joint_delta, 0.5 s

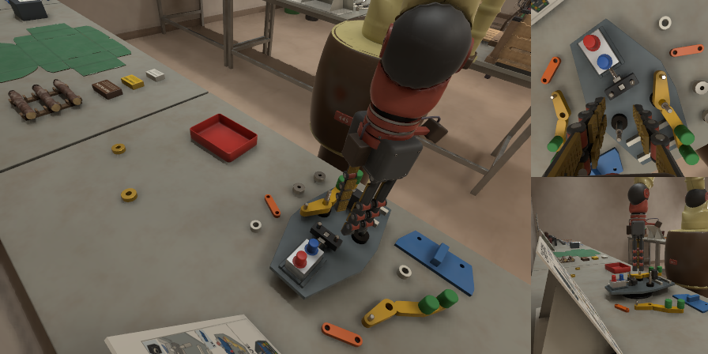R joints -18 23 36 87 1 33 53, 578 179 131, 1 1 -100, -58 -81 -1, 38. Torso joints 273. Base. Camera 927 225 504, -60 -39 -70, -61 79 8

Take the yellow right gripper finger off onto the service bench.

R557446522565496473472500
